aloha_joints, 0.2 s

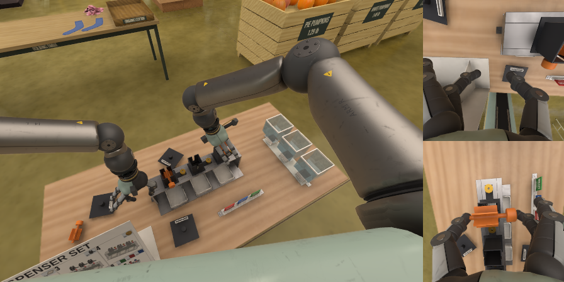R joints 95 5 -122 83 -76 -2 -32, 557 -109 242, 12 -32 -94, -94 -34 0, 79, tips 0 -51 145, 23 77 145, 0 45 147, -23 81 144. L joints 93 41 -125 116 -63 -6 -93, 392 228 198, -11 3 -99, 27 -96 -6, 46, tips 0 33 145, 23 -101 130, 0 -31 146, -23 -103 129. Torso joints 883. Base. Camera 129 -6 861, 59 -8 -80, -12 -99 0
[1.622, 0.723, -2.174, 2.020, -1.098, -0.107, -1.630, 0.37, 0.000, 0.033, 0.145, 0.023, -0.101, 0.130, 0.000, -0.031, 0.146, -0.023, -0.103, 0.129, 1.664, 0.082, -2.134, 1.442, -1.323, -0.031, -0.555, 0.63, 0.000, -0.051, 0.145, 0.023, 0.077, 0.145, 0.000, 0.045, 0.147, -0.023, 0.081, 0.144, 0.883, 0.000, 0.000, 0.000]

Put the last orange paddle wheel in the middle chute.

[1.558, 0.851, -2.165, 2.024, -1.145, -0.208, -1.806, 0.37, 0.000, 0.033, 0.145, 0.023, -0.102, 0.130, 0.000, -0.031, 0.146, -0.023, -0.102, 0.129, 1.650, 0.067, -2.140, 1.419, -1.319, -0.032, -0.559, 0.51, 0.000, -0.028, 0.143, 0.023, 0.077, 0.145, 0.000, 0.012, 0.140, -0.023, 0.080, 0.144, 0.887, 0.000, 0.000, 0.000]
